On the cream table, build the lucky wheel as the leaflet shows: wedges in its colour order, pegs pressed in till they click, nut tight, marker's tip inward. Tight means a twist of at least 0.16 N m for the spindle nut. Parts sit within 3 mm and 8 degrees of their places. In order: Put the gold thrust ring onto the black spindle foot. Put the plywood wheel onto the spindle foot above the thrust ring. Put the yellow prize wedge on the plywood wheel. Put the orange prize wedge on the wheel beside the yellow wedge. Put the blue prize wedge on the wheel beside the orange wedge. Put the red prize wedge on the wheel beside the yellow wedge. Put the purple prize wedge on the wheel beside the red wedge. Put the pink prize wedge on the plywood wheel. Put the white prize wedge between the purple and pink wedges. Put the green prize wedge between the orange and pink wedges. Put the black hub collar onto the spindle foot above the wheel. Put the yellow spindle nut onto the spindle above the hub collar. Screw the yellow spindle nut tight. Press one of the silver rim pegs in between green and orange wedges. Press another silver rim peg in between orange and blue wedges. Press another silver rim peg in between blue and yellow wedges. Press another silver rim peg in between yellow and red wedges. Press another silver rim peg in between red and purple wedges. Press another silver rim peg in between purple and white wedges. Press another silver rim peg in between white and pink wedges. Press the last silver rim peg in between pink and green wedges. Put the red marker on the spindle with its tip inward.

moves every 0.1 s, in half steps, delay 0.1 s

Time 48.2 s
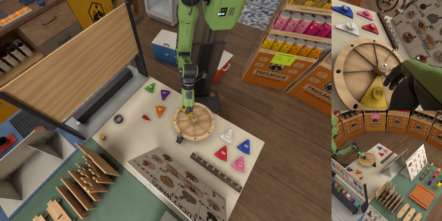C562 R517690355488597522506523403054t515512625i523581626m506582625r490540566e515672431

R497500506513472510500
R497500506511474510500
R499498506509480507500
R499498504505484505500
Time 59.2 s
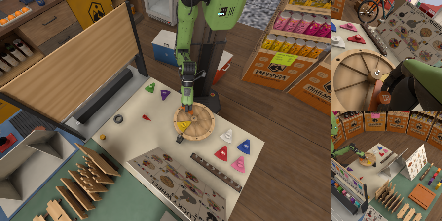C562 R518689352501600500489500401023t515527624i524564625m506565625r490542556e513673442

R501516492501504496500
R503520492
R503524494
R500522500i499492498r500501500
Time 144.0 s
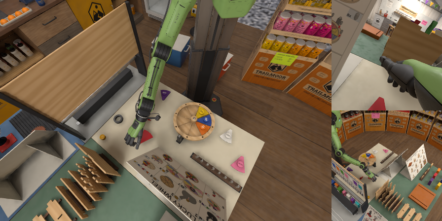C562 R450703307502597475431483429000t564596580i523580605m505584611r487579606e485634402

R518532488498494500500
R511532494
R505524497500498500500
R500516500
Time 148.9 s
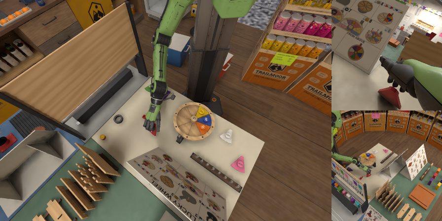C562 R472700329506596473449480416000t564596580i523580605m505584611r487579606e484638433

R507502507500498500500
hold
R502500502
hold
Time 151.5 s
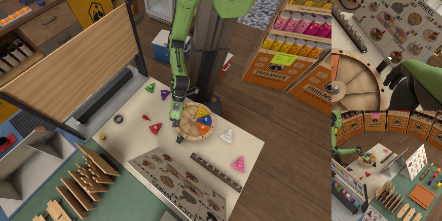C562 R505690334497600509479508403052t515515625i524581625m506582625r490540565e506646427

R552486504515468506500t500498500i500499500m500499500r500500501
R548488503515466506500i500501500m500501500
R544488504513464508500m500502500
R542490504511464508500t500498500
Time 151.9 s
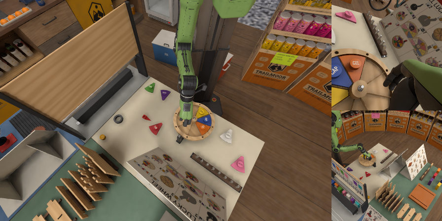C562 R514687335489598517500518402052t515514625i524581625m506581625r490540566e513647423

R538492504511464506500
R536494503509464505500
R534500503509464505500
R532504505507464505500
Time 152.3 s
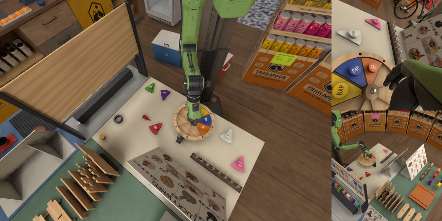C562 R522686336479596520525525407054t515513625i524581625m506581625r490540566e520647420

R532506505507464505500
R532508505507464505500
R530508504505464505500
R530506504503464505500
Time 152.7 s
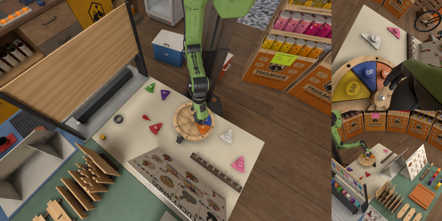C562 R528687337470594518549532419054t515513625i524581625m506581625r490540566e526647417

R527506506503464505500
R525506506503464505500
R523506505501468504500
R520504503502474502500
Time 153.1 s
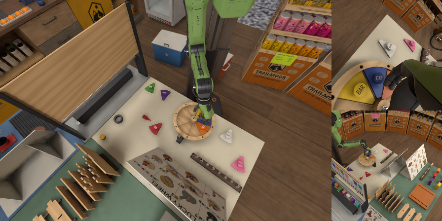C562 R534689338462592510569535437054t515513625i524581625m506581625r490540566e532646417

R514504504502480502500
R510504501500488500500
R506510501500494500500
R502514500500500500500
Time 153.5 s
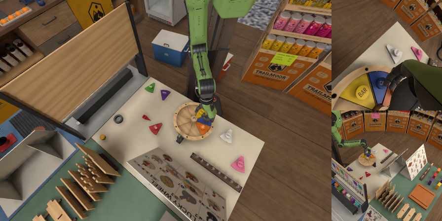C562 R536690338460592507575536445054t515513625i524581625m506581625r490540566e534646417

R500514500
R499512504
R497508518500502500500
R493506535
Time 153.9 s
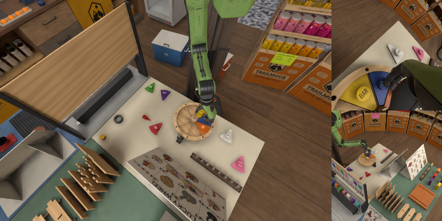C562 R536692339460592506575536444053t515513625i523580625m506581625r490540566e534646417

R483506550502502502500
R473506559501504504500
R459506557501504506500
R450504549503502510500i502503501
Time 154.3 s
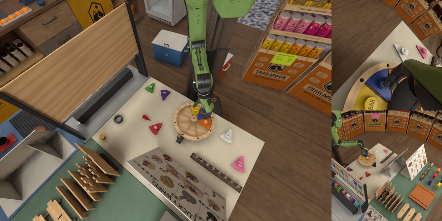C562 R533692349459591507573537442053t515513625i523579625m506581625r490540566e533647427

R440504536502502512500
R434504523502502514500
R430504510502502516500i501504500
R430504496504500517500
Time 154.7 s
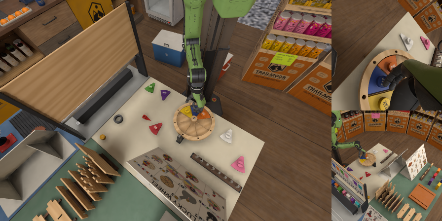C562 R521691355452587507568543441053t515512625i524579626m506581625r490540566e526647434

R432504478504502515500
R438504465502502514500i500505500
R448504454500502512500i500506500
R459504450501502508500i500507501
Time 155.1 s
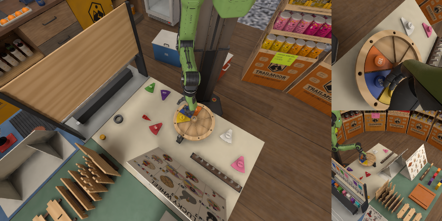C562 R509691350444582509564550441052t515512625i524578625m506581625r490540566e517647430

R472502457501504506500i500509501
R482500469
R488494484i501510500
R493486495
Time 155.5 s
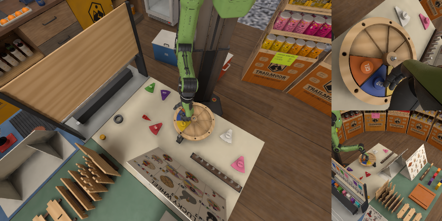C562 R504690342441580510561552440053t515512625i523580626m506581625r490540566e513647421

R496482499
R498484500i501500500
R498490500i500495500
Ri499494500
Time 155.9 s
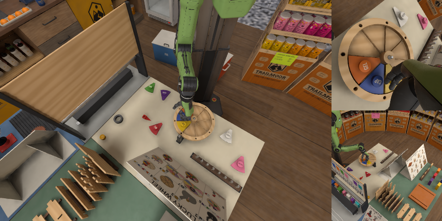C562 R504687342441580510561552440056t515512625i525587625m506581625r490540566e513646420

hold
hold
R498500498500506498500t500503500i500497500m500498500
R495502495500514498500t500504500i500498500r500500499
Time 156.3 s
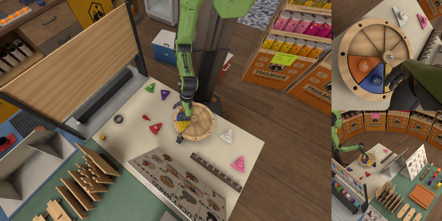C562 R503687342441580511560553440054t515512625i524581625m506581625r490540566e513646420

R489502494498524498500t500502500i500498500m500498500r500501500
R485504492497530495500t500504500i500497500m500498500r500500499
R483504491497534495500t500499500i500499500m500499500r500500501
R481504491497536495500t500499500
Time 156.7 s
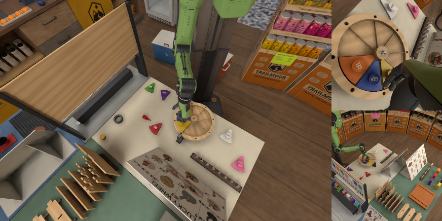C562 R501688341446582520549550429047t515516625i524578625m506579625r490540565e511646418

R481504491495536495500
R483506491495536495500
R481506491493536495500
R479504491492536497500
